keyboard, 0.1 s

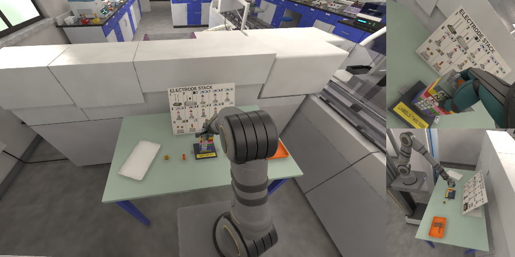R 70 615 505, 0 100 -1, -12 1 99, 30, tips 12 17 105, 20 59 105, 6 59 105. Base. Head -8 48. Camera 762, 0 74 67, 100 0 0

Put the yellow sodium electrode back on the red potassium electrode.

> r1 s1 x13 thumb -1 -10 2 index 1 5 1 middle 0 5 1
